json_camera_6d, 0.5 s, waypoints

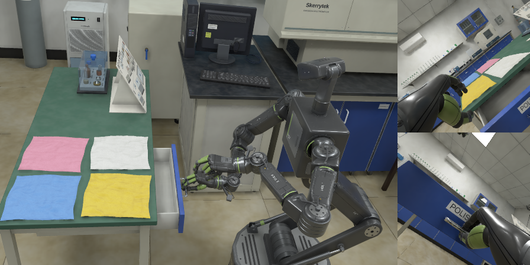R -64 253 1846, -89 43 15, -43 -71 -56, 0, tips 14 45 123, 17 54 125, 3 51 123, -10 43 56, -22 42 51. L 15 158 1561, -65 60 46, 75 59 30, 42, tips 15 -18 124, 24 -75 125, 6 -76 125, -10 -40 66, -21 -40 59. Base. Camera 1918, 9 -83 -55
{"right": {"position": [-0.064, 0.253, 1.846], "rotation": [0.136, 0.559, -0.818, -0.432, -0.709, -0.557], "gripper": 0.000, "thumb": [0.014, 0.045, 0.123], "index": [0.017, 0.054, 0.125], "middle": [0.003, 0.051, 0.123], "ring": [-0.010, 0.043, 0.056], "little": [-0.022, 0.042, 0.051]}, "left": {"position": [0.015, 0.158, 1.561], "rotation": [0.095, -0.541, 0.836, 0.752, 0.589, 0.296], "gripper": 0.042, "thumb": [0.015, -0.018, 0.124], "index": [0.024, -0.075, 0.125], "middle": [0.006, -0.076, 0.125], "ring": [-0.010, -0.040, 0.066], "little": [-0.021, -0.040, 0.059]}, "base": [0.000, 0.000, 0.000]}

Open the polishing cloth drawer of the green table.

{"right": {"position": [0.039, 0.249, 1.858], "rotation": [0.133, 0.557, -0.820, -0.424, -0.716, -0.555], "gripper": 0.000, "thumb": [0.020, 0.078, 0.104], "index": [0.020, 0.036, 0.117], "middle": [0.005, 0.038, 0.115], "ring": [-0.010, 0.043, 0.056], "little": [-0.021, 0.042, 0.050]}, "left": {"position": [0.015, 0.158, 1.561], "rotation": [0.095, -0.539, 0.837, 0.751, 0.591, 0.296], "gripper": 0.043, "thumb": [0.015, -0.018, 0.124], "index": [0.024, -0.075, 0.125], "middle": [0.006, -0.076, 0.125], "ring": [-0.010, -0.040, 0.066], "little": [-0.021, -0.040, 0.059]}, "base": [0.000, 0.000, 0.000]}
